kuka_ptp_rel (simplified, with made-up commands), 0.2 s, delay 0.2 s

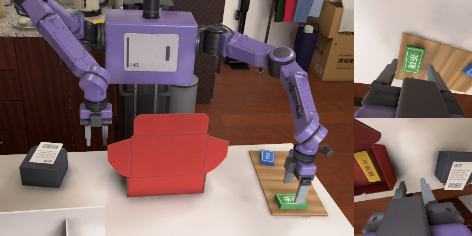R joints 143 32 30 117 -39 -63 65, 444 -188 144, 0 -1 -100, 4 -100 1, 40. L joints 94 46 68 56 -49 -91 -54, 614 420 67, -1 -1 -100, -100 -2 1, 80. Torso joints 715. Base. Camera 1526 -122 873, -85 15 -51, 13 99 7

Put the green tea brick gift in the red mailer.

L: PTP_REL {A1 -1.08, A2 -0.29, A3 -0.16, A4 -0.49, A5 -0.49, A6 1.40, A7 -0.75}
